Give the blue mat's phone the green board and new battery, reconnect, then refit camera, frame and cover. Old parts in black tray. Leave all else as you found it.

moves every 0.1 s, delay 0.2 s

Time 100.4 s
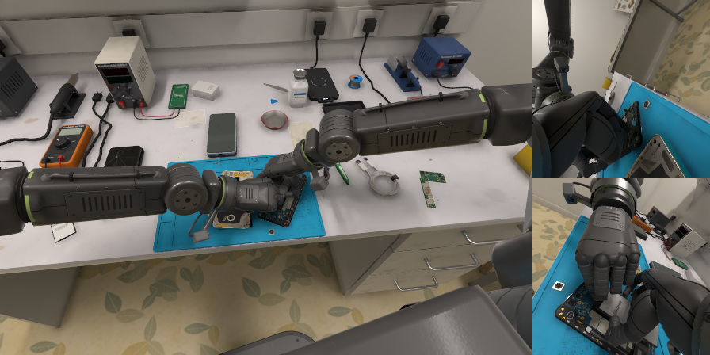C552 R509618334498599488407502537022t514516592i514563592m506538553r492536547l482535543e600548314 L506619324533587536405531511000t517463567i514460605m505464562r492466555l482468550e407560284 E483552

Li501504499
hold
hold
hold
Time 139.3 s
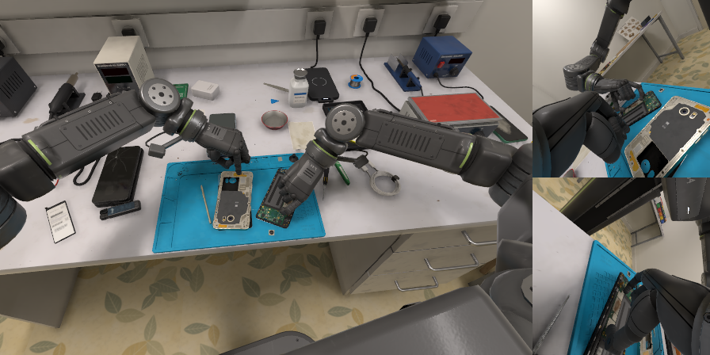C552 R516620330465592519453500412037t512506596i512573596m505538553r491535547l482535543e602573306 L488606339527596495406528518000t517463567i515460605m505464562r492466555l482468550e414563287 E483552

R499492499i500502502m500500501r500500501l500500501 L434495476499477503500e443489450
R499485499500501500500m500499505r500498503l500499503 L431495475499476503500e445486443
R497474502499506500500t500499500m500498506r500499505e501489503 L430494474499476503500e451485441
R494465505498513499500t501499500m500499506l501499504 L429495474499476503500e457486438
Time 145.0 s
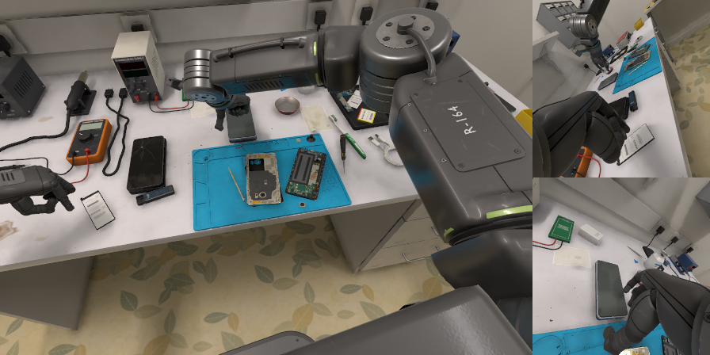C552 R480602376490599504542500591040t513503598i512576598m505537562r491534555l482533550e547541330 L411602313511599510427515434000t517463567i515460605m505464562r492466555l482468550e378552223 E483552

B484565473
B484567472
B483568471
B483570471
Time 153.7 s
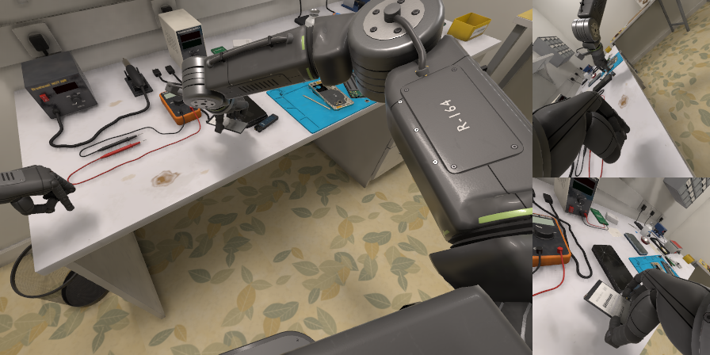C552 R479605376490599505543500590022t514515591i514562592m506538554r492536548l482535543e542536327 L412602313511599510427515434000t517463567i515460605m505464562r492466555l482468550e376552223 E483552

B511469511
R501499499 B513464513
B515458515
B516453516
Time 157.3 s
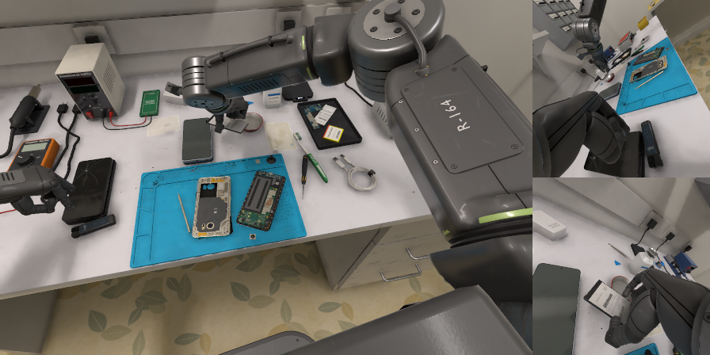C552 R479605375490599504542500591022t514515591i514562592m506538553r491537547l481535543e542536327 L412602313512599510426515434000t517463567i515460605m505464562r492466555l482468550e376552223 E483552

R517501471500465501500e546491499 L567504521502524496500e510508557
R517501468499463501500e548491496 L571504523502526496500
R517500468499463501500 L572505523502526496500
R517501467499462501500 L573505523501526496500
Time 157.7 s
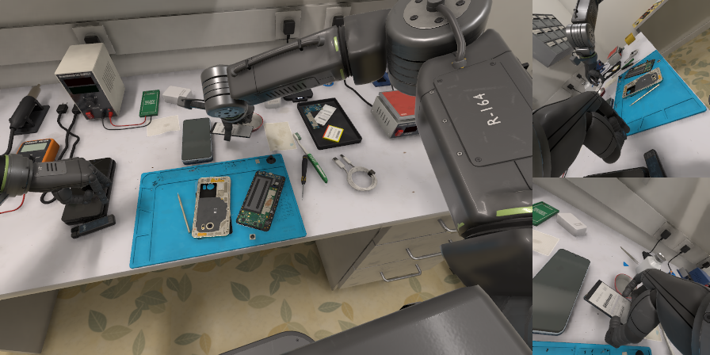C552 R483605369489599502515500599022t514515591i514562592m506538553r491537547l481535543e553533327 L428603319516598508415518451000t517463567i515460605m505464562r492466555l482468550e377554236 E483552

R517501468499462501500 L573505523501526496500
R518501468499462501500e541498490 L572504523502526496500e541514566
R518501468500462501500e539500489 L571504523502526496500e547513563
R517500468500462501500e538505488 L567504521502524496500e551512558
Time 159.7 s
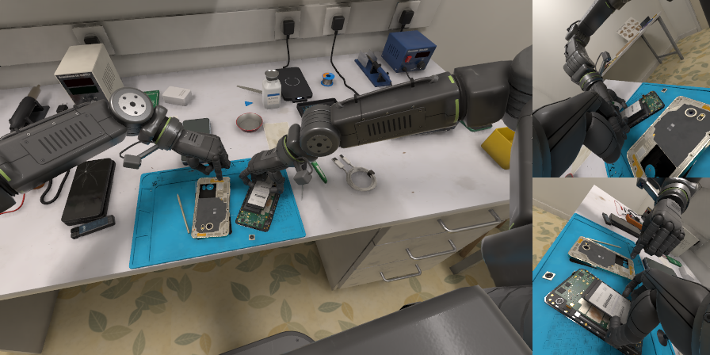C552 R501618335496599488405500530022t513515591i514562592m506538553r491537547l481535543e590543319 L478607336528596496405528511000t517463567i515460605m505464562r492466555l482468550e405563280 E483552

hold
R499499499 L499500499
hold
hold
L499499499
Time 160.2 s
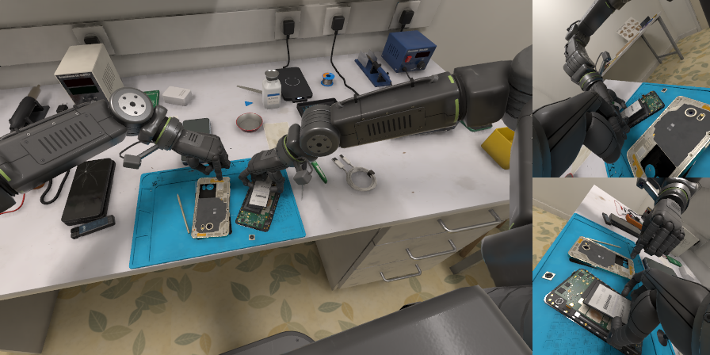C552 R500618335496599488405500530022t512516591i515562592m506538553r491537547l481535543e590543319 L478607336528596496405528511000t517463567i515460605m505464562r492466555l482468550e405563280 E483552

Rt503514495
hold
L500499499
R498499498499501500500
R495500498498504501500
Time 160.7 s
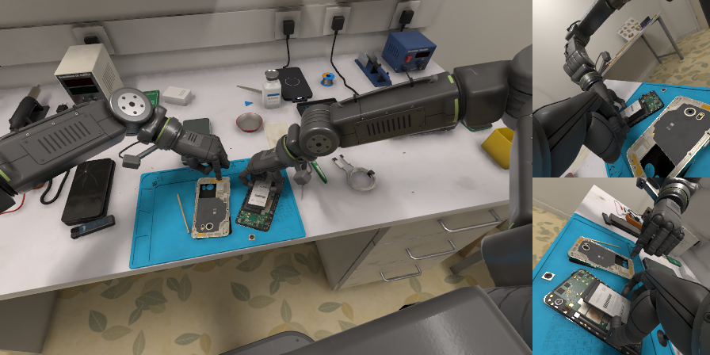C552 R500618335496599488405500530022t513516591i515563592m506538553r491537547l481535543e590543319 L478607336528596496405528511000t517463567i515460605m505464562r492466555l482468550e405563280 E483552

R493501497498506502500
R493503497498506502500
R495503497
R497502498499503501500
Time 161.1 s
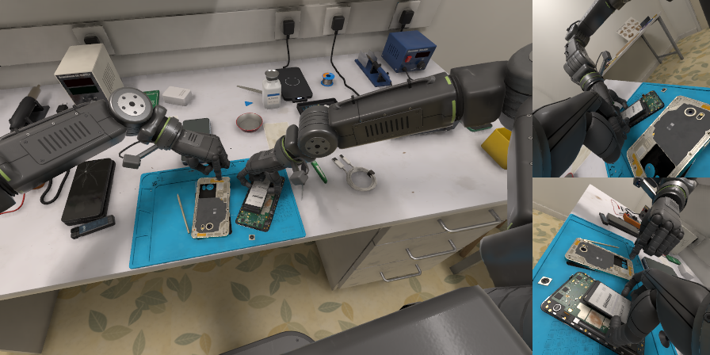C552 R499618335494599486406499534022t513516591i515563592m506538553r491537547l481535543e590543319 L478607336528596496405528511000t517463567i515460605m505464562r492466555l482468550e405563280 E483552

hold
hold
hold
hold
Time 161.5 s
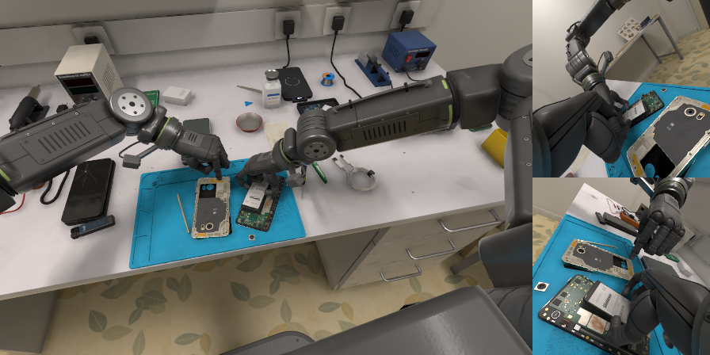C552 R498619334493599485407499537022t513516591i515563592m506538553r491537547l481535543e589544320 L478607336528596496405528511000t517463567i515460605m505464562r492466555l482468550e405563280 E483552

R500501499501498500500
R501503500502496500500
R501505500502496500500
R501505499
Rt502513496i501485494
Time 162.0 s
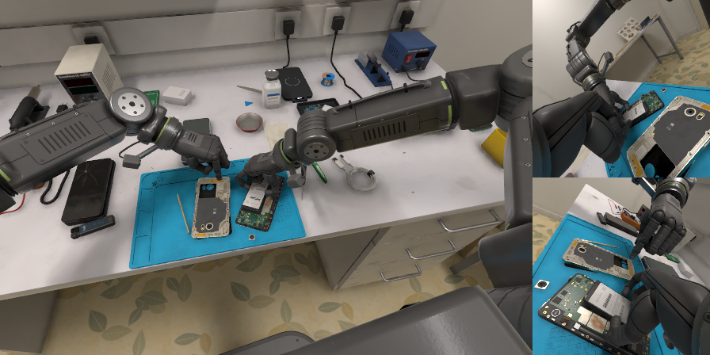C552 R498620335493599486406498535022t513516591i515563592m506538553r491537547l481535543e589544320 L478607336528596496405528511000t517463567i515460605m505464562r492466555l482468550e405563280 E483552

hold
R500500499
hold
hold
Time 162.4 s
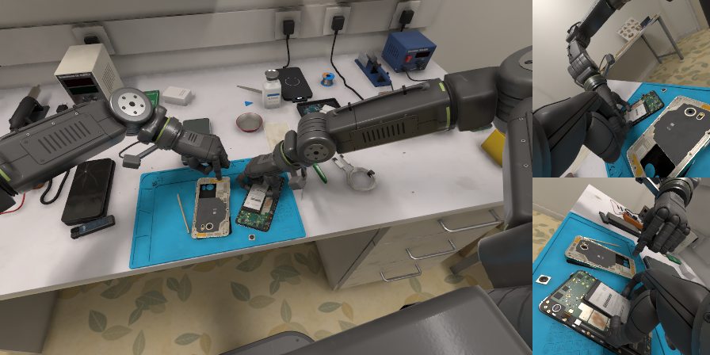C552 R498621335493599486406498533022t514516591i515563592m506538553r491537547l481535543e589545320 L478607336528596496405528511000t517463567i515460605m505464562r492466555l482468550e405563280 E483552

Rt502510497i501489496
Rt500504499i500496499
Rt500499500i500501500
Rt500498500
Rt500497500i500503500
Rt500497500i500503500
Rt499496500i500504500
hold
Rt499497500
Rt499497500
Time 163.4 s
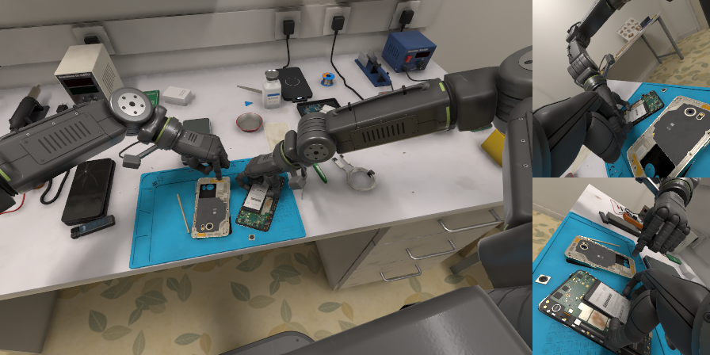C552 R498621335493599486406498534027t513512591i514566592m506538553r491537547l481535543e589545320 L478607336528596496405528511000t517463567i515460605m505464562r492466555l482468550e405563280 E483552

R500499499
R500494499e499495500
R502488498e502491498 L501500499
R510479493501499500500t500500499m500500501r500500501l500500501e514491491 L509502498
R522473487502498499500t501502500i499500500m500499504r500498503l500499503e528496482 L519505498
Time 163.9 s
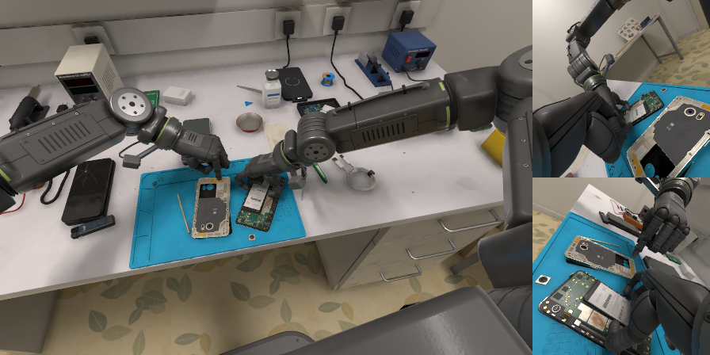C552 R498621335493599486406498534031t512509591i514567592m506538553r491537547l481535543e589544320 L478607336528596496405528511000t517463567i515460605m505464562r492466555l482468550e405563280 E483552

R538473479503497498500i499500499m500500505r500498505l501498503e544500470 L533509497
R552477473504497498500t501502500m500500505r500499503l501499503 L543511496
R560481469504497497500t500501500m500500505r501498503 L547512496
R560484467504497497500m500499504r501498503l500500501 L544513496501499500500
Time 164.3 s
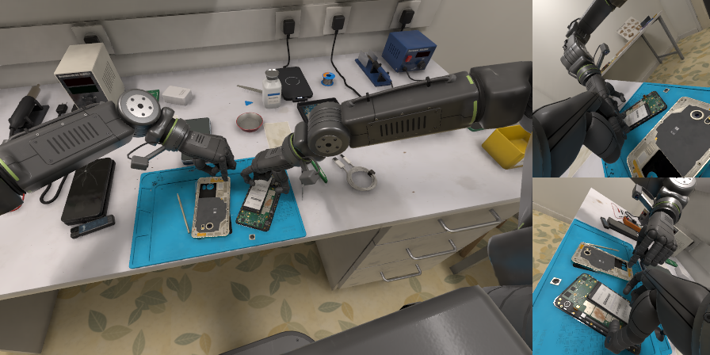C552 R504613332494599488405498532029t513510591i514567592m506537556r491535550l481534545e596542315 L483608335528596496405528511000t517463567i515460605m505464562r492466555l482468550e407564282 E483552

R550487472503497497500m500499503l500500501 L532514497
R537491478503497498500i500499500r500500502l500500501 L518514497
R522494486m500500501r500501502l501499503 L507510498
hold
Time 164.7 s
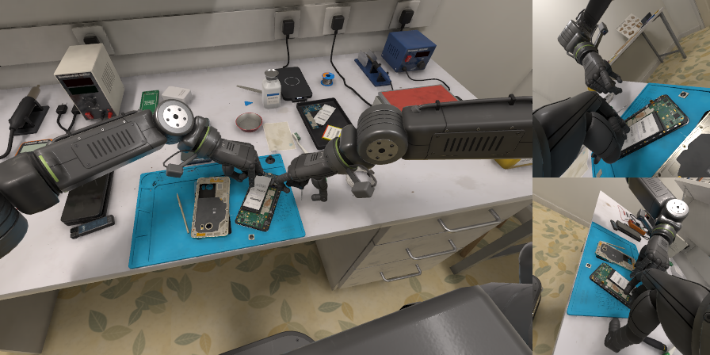C552 R522608323497600493405499530028t513511591i513567591m506537561r492533553l482533547e614545298 L496612335527596497404527511000t517463567i515460605m505464562r492466555l482468550e414567286 E483552

hold
Rl500500501
hold
hold
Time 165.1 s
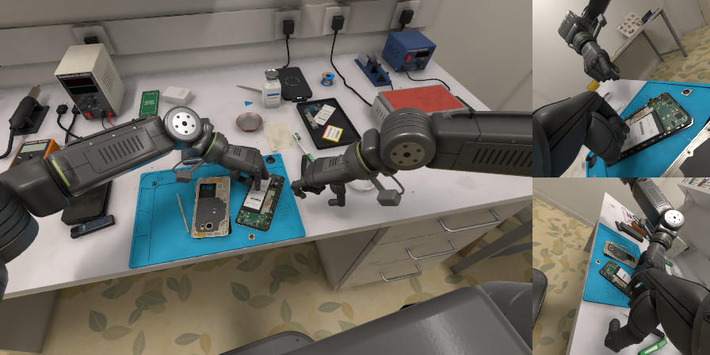C552 R528607320498600495404499528027t513512591i514567591m506537562r492534555l482532549e619548291 L498615335527596497404528511000t517463567i515460605m505464562r492466555l482468550e415569287 E483552

L500503500
L500507500
L500509500e504502502
L499508499
L499507499
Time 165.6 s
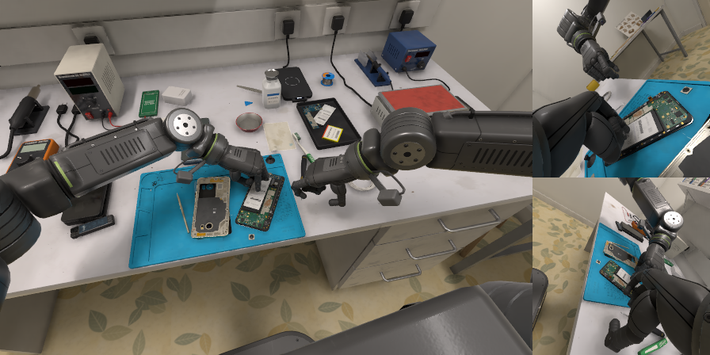C552 R528607320498600494404499528027t513512591i514567591m506537562r492534555l482533550e619548290 L498616335527596497405528511000t517463567i515460605m505464562r492466555l482468550e416569287 E483552

L499507499
L499509499
L499510499
R500500500 L499510499
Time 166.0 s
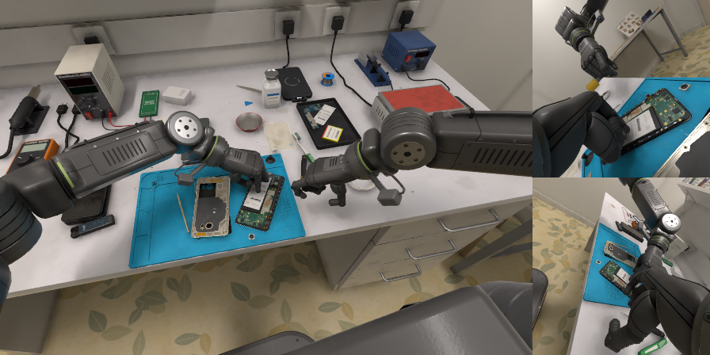C552 R528606320498600494404499528027t513512591i514567591m506537562r492534555l482533550e619548291 L498618335528596497405528511000t517463567i515460605m505464562r492466555l482468550e416569287 E483552

hold
hold
L500502499
L501496500
L507491504
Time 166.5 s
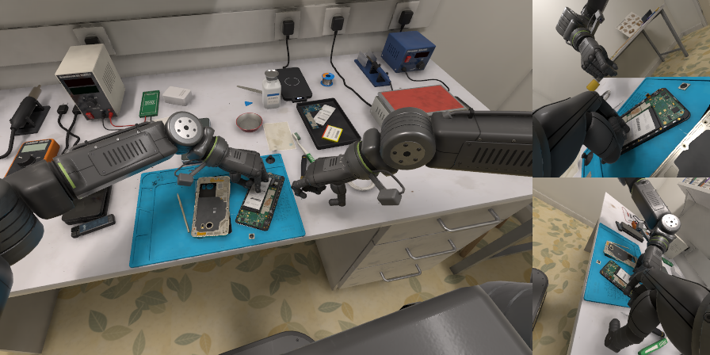C552 R528607321498600494404499528027t513512591i514567591m506537562r492534555l482533550e619548291 L498618336528596497405528511000t517463567i514459605m505464562r492466555l482468550e416570287 E483552

L515488509
L525490515
L530495519
L524502514
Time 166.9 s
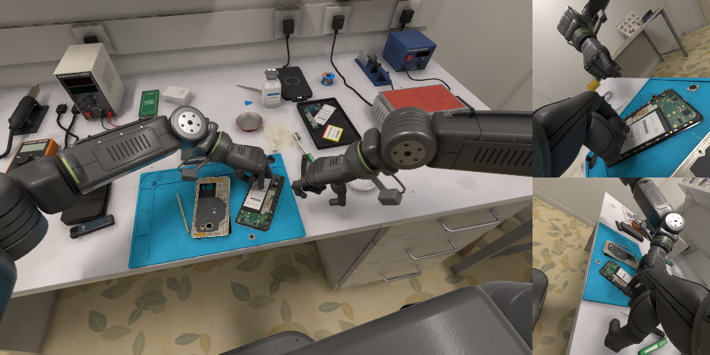C552 R528606320498600494404500528027t513512591i514567591m506537562r492534555l482533550e619548290 L501616337527596497405528511000t517463567i515460605m505464562r492466555l482468550e418569288 E483552

L513506505
L503506495e501501500
L498503489
L496502487500500500500
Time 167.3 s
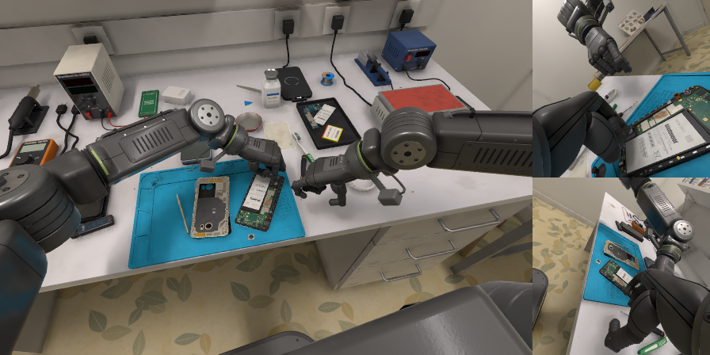C552 R528607320498600494404499528027t513512591i514567591m506537562r492534555l482533550e619548290 L507616341527596497404528511000t517463567i515460605m505464562r492466555l482468550e427569291 E483552

L496502489
L498504492
L499505495
L499506497
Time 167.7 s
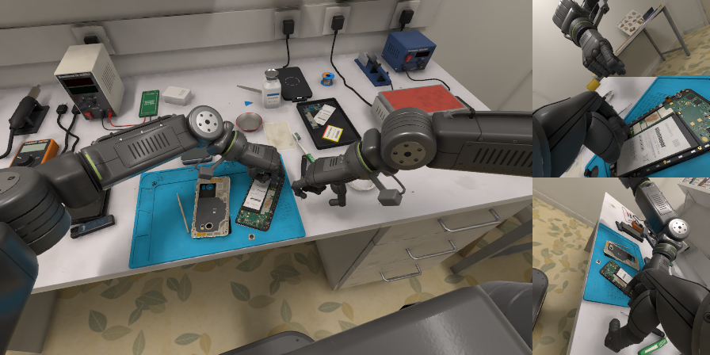C552 R528607320498600494404499528027t513512591i514567591m506537562r492534555l482533550e619548290 L507617338527596497404528511000t517463567i515460605m505464562r492466555l482468550e424569291 E483552

L499506498
L499506499
hold
hold
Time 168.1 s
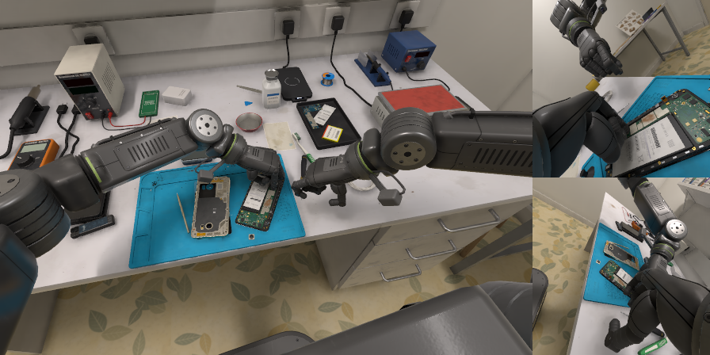C552 R528607320498600494404499528027t513512591i514567591m506537562r492534555l482533550e619548291 L507618338528596497405528511000t517463567i515460605m505464562r492466555l482468550e424570290 E483552

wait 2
L499499499
L499493497
L500490487
L500487475e482489495
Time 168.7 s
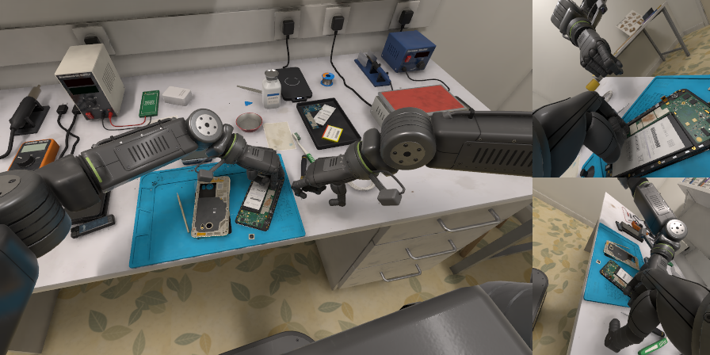C552 R528607320498600494404499528027t513512591i514567591m506537562r492534555l482533550e619548291 L507618338528596497405528511000t517463567i515460605m505464562r492466555l482468550e424570290 E483552

L501490460e475489491
L501494452e473489489
L501501454
L500505463
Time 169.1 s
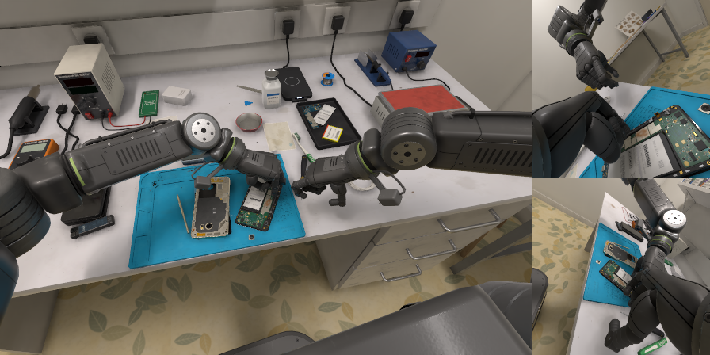C552 R528607320498600494404499528027t513512591i514567591m506537562r492534555l482533550e619548290 L507615330527596497404527511000t517463567i515460605m505464562r492466555l482468550e419568289 E483552

L496506477
L492505489
L489503497
L488501501
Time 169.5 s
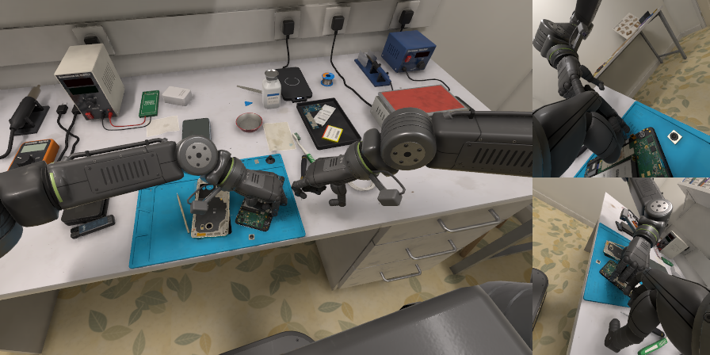C552 R528607320498600494404499528027t513512591i514567591m506537562r492534555l482533550e619548290 L507617319527596497404527511000t517463567i515460605m505464562r492466555l482468550e413566286 E483552

L489501502
L491502502
L494504501
L497505500
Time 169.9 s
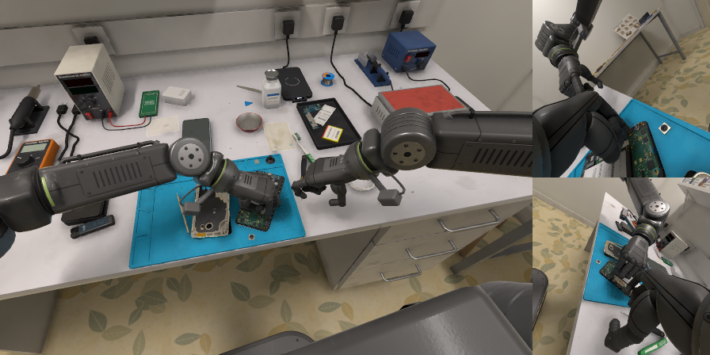C552 R528607320498600494404499528027t513512591i514567591m506537562r492534555l482533550e619548290 L503617319527596497404528511000t517463567i515460605m505464562r492466555l482468550e411567284 E483552

L498506499
L499507499
hold
hold
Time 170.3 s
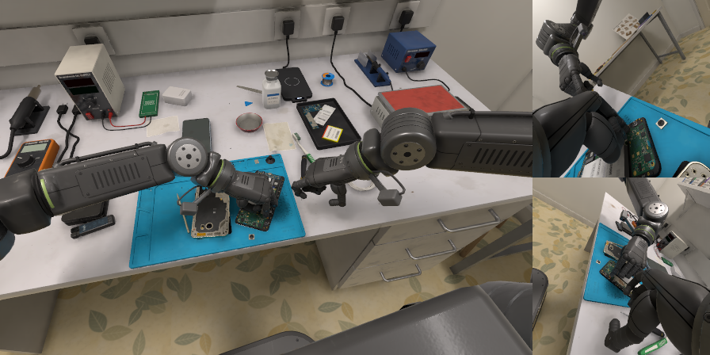C552 R528607320498600494404499528027t513512591i514567591m506537562r492534555l482533550e619548291 L502618320528596497405528511000t517463567i515459605m505464562r492466555l482468550e410568284 E483552

hold
L500500499
L498494498
L490490492e489491495
L480488485i500502499e479488488
L470491478i500501500
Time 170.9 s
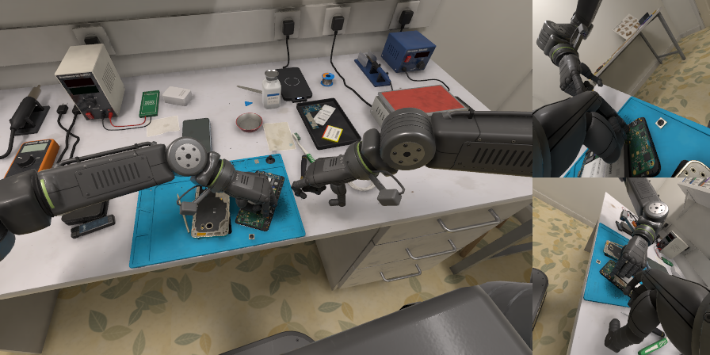C552 R528607320498600494404500528027t513512591i514567591m506537562r492534555l482533550e619548291 L502618320528596497405528511000t517463567i514459605m505464562r492466555l482468550e410568283 E483552

L467497477
L475503484i500499501
L487507494
L497506503
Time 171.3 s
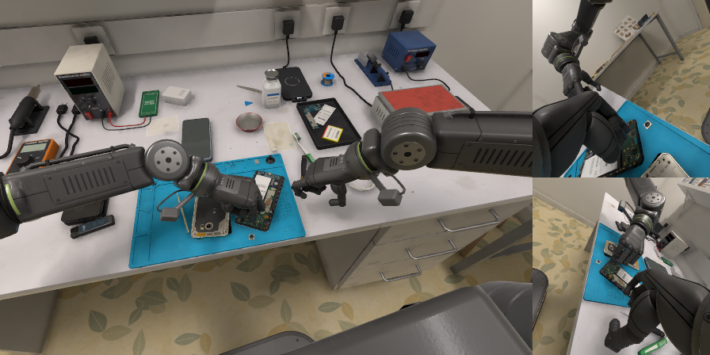C552 R528607320498600494404499528027t513512591i514567591m506537562r492534555l482533550e619548290 L495615315527596497404528511000t517463567i515460604m505464562r492466555l482468550e402565278 E483552

L502504508
L503502510
L502502509
L501503506
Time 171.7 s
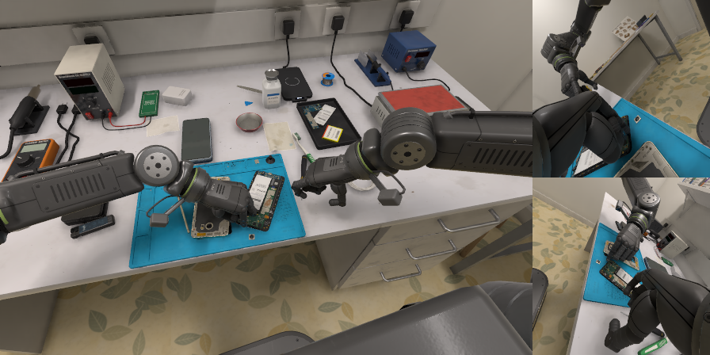C552 R528607320498600494404499528027t513512591i514567591m506537562r492534555l482533550e619548290 L492617314527596497404528511000t517463567i515461604m505464562r492466555l482468550e401567276 E483552

L501505503
L500506500
L500507499
hold
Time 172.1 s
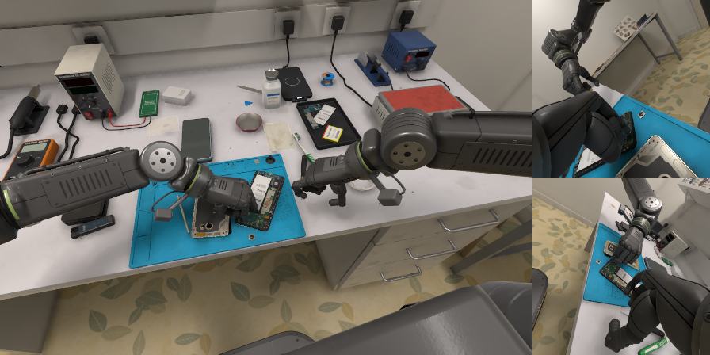C552 R528607320498600494404500528027t513512591i514567591m506537562r492534555l482533550e619548290 L493618317527596497404528511000t517463567i515461604m505464562r492466555l482468550e402568278 E483552

Li499498501
hold
hold
L500499499i499497501
L501492501e501493503
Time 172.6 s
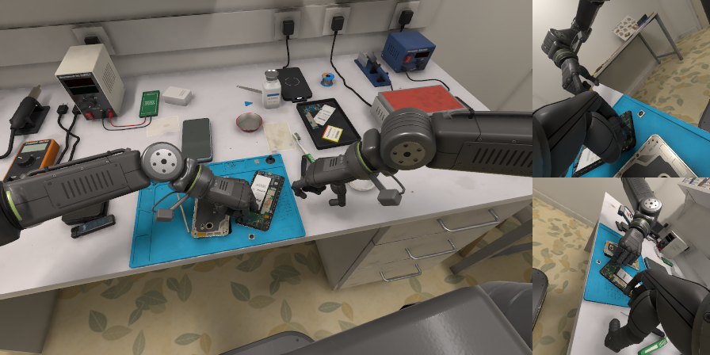C552 R528607321498600494404499528027t513512591i514567591m506537562r492534555l482533550e619548291 L493618317528596497405528511000t517463567i515461604m505464562r492466555l482468550e403568278 E483552

L509489510i499497501e510492511
L517488519500501500500e520493518
L520495522i500501500
L517503519
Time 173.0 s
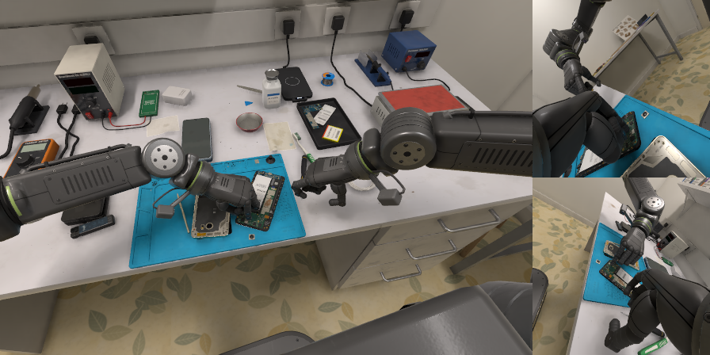C552 R528607320498600494404500528027t513512591i514567591m506537562r492534555l482533550e619548290 L494616318527596497404528511000t517463567i514458605m505464562r492466555l482468550e403567278 E483552

L510506508
L503504497
L498502490
L496501488
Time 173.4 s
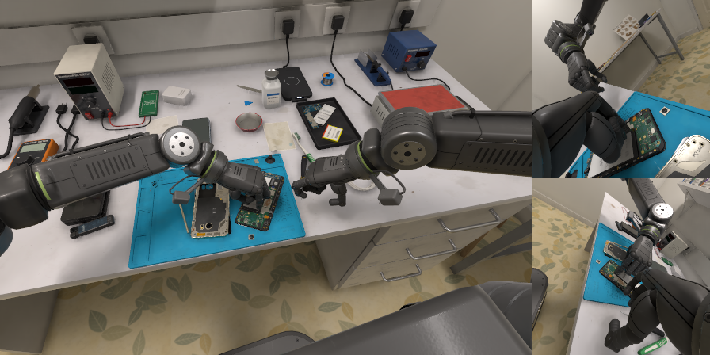C552 R528606320498600494404499528027t513512591i514567591m506537562r492534555l482533550e619548290 L499617324527596496405528512000t517463567i514459605m505464562r492466555l482468550e410567283 E483552

L497503490
L498505494
L499506497
L499506498
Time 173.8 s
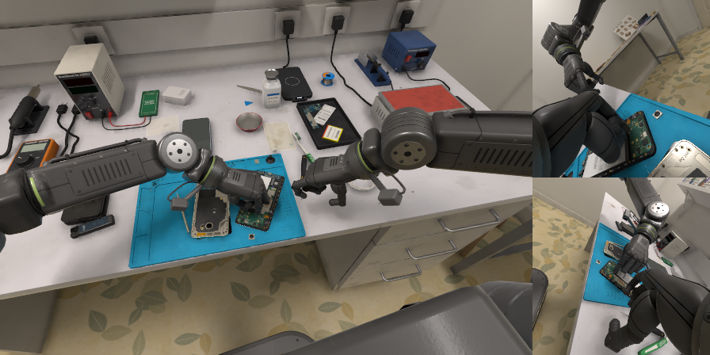C552 R528606320498600494404499528027t513512591i514567591m506537562r492534555l482533550e619548290 L498618321527596496405528512000t517463567i514459605m505464562r492466555l482468550e408567282 E483552

hold
L499506499
hold
Li500501500
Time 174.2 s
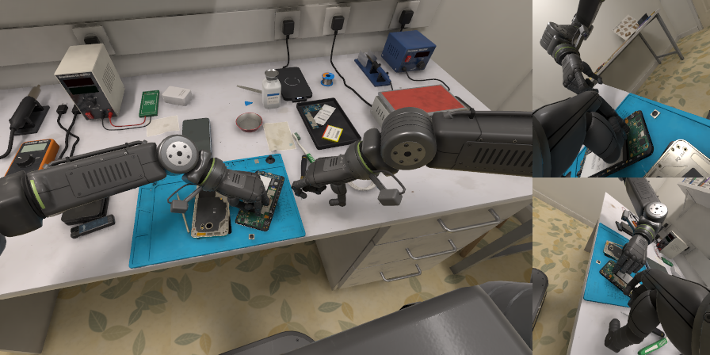C552 R528607320498600494404499528027t513512591i514567591m506537562r492534555l482533550e619548291 L498618321528596497405528512000t517463567i514459605m505464562r492466555l482468550e408568282 E483552

hold
hold
R488502496500498499500t501506500i500494500 L500499499
R476504491500495499500t502512500i501489500 L498493499
R459508485500492499500t501505500i500498500 L492484503
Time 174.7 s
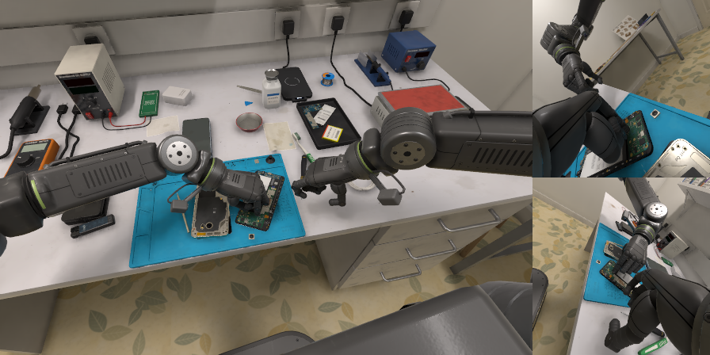C552 R528607320498600494404499528027t513512591i514566591m506537562r492534555l482533550e619548291 L498618321528596496405528512000t517463567i514460605m505464562r492466555l482468550e408568282 E483552

R447510480500489500500t500505498i500496498m500500499r500500498l500500499 L484478509
R438511477500487500500t499498500i500497500m500500501r499500500l500501500 L471476518e491488496
R436513475500487501500t500504500l500500501 L459478526e490489495
R442516477500488501500t500501500i500496501m500500501r500500501l500500501 L453481530e491491495
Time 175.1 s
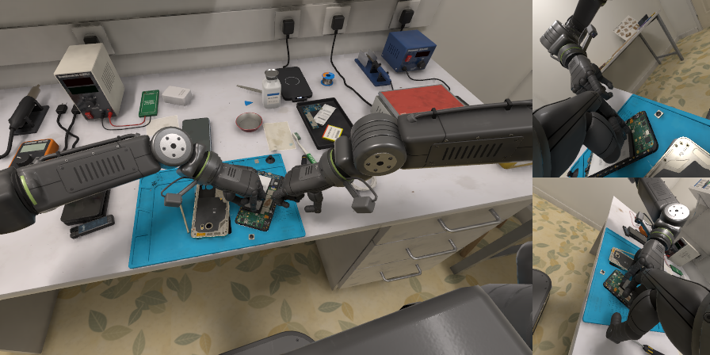C552 R516609316500600494402501519016t514520590i514560591m506537562r492534555l482533549e611545301 L495614322527596496405528512000t517463567i515461604m505464562r492466555l482468550e407567281 E483552

R452519481500490501500t501503500 L452483531e494493497
R468520487t501503500 L461486525
R483520492t501502499i501496498m500500499l500500499 L471490519
R494514496t501507497i502491496m500500497r500500498l500500498 L483494510
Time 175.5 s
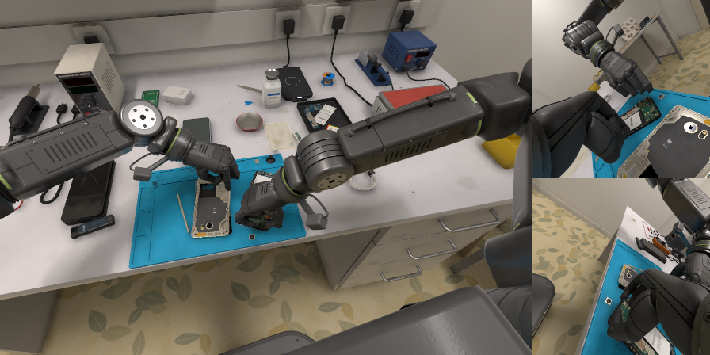C552 R499614310501600494400501507011t514522590i514555592m506536563r492534555l482533550e593544317 L482608332528596496405528512000t517463567i515461604m505464562r492466555l482468550e404563280 E483552

R499508498t500499500i500499500m499500500r499500500l501500500
Rt500500501i499503502m500500501l500500501
Rr500500501
hold
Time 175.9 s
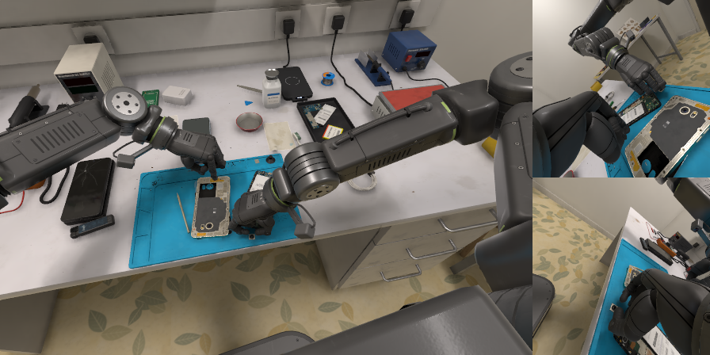C552 R496619308500600494400500505005t515526589i515550590m505536561r491534555l482533549e588548321 L476606335528596496405528512000t517463567i515461604m505464562r492466555l482468550e404563280 E483552

hold
R500501499500497500500
R500503499500494500500
R500505499500492500500
R500507499500492500500
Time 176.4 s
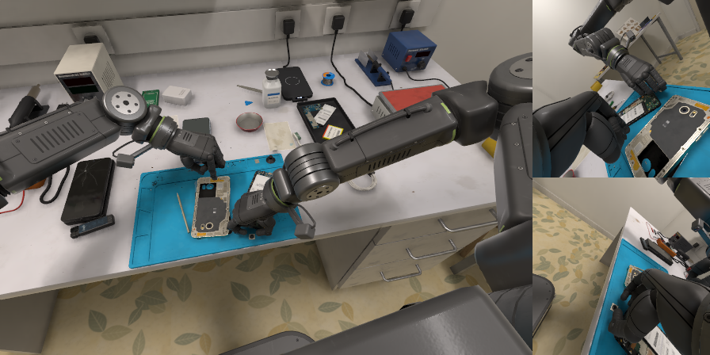C552 R496619308500600494400500505008t515525590i515554592m506536563r492534555l482533550e588548321 L476606335527596496405528512000t517463567i515461604m505464562r492466555l482468550e404562280 E483552

R499507499
R500506499
R500504499
hold
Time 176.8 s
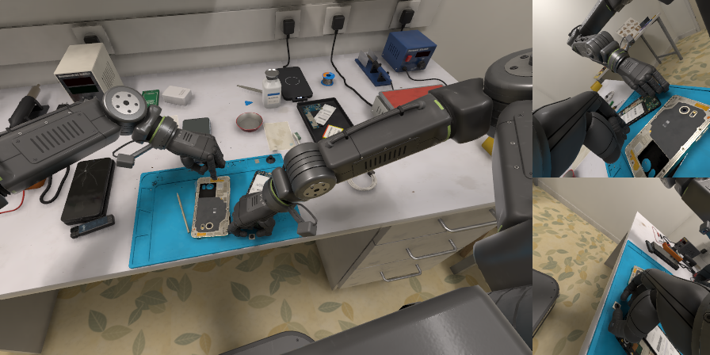C552 R496621308500600494400500496008t515525590i515554592m506536563r492534555l482533550e587547321 L476606335527596496405528512000t517463567i515461604m505464562r492466555l482468550e404562280 E483552

hold
hold
Rt500503500i501497500
Rt500505500i501495500
Ri501495500
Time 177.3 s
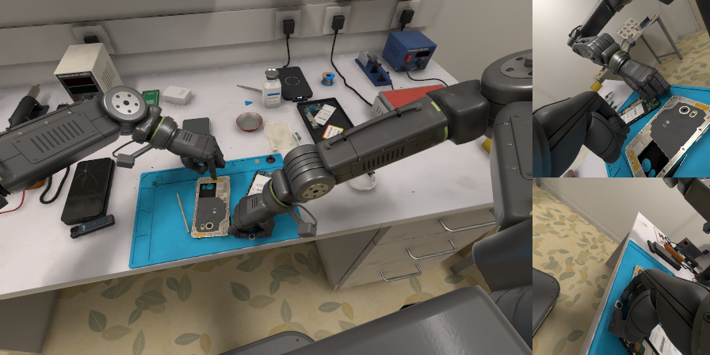C552 R496622308500600494400500496008t515525590i515554592m506536563r492534555l482533550e586548321 L476606335527596496405528512000t517463567i515461604m505464562r492466555l482468550e404562280 E483552

Ri500495500
Ri500495500
Rt500498499i500498499
Rt500503497i501494496m500500498r500500498l501500498
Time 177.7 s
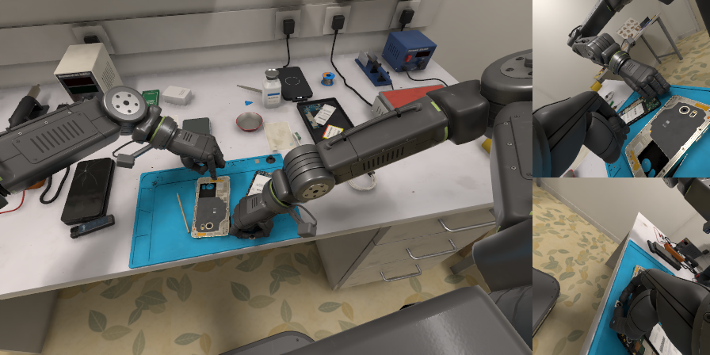C552 R496622308500600494400500496002t515529591i515550592m506536563r492534555l482533550e586548321 L476606335527596496405528512000t517463567i515461604m505464562r492466555l482468550e404562280 E483552

Rt501509494i502491493m500500497
Rt501511494i502491494r500500497
Rt502513494i502489495m500500497l501500498
Rm500500497r500500498
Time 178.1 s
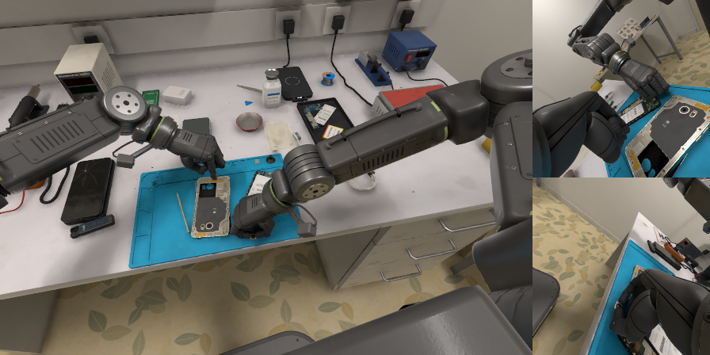C552 R496622308501600494400500496002t514527590i515548591m506537561r492534554l482533549e586548321 L476606335527596496405528512000t517463567i515461604m505464562r492466555l482468550e404562280 E483552

Ri502489494r500500498l501500498
Rm500500497r500500498l500500498
hold
Rm500500497r500500498l500500498
